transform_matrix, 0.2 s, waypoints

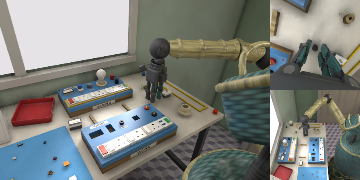R 578 -12 36, 0 0 -100, 41 -91 0, 33. Camera -81 334 509, 80 -30 -52, -32 -94 5
matrix: 0.911 0.413 0.004 0.578 0.413 -0.911 0.002 -0.012 0.004 0.000 -1.000 0.036; gripper: 0.033

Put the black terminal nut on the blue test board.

matrix: 0.911 0.413 0.003 0.578 0.413 -0.911 0.002 -0.013 0.003 0.000 -1.000 0.026
